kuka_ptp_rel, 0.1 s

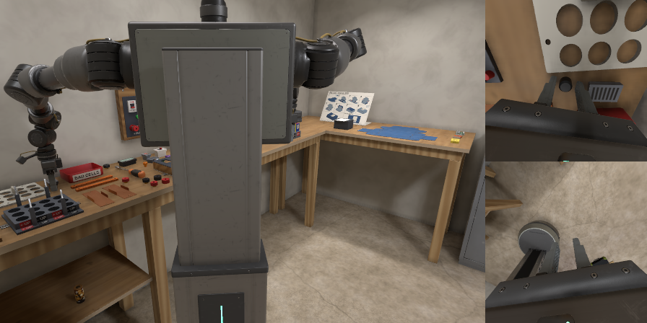R joints 105 38 -118 108 -69 6 -44, 501 -291 1031, 0 0 -100, 38 -92 0, 27. L joints 79 62 -122 54 -51 19 31, 447 681 866, 0 -1 -100, 86 51 0, 37. Torso joints 845. Base. Camera -713 -12 1321, 95 -7 -30, -7 -100 0

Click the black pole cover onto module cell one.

R: PTP_REL {A1 -0.03, A2 -0.09, A3 0.00, A4 -0.13, A5 0.00, A6 0.05, A7 -0.04}
L: PTP_REL {A1 -0.06, A2 -0.19, A3 -0.08, A4 -0.14, A5 -0.07, A6 -0.09, A7 0.07}
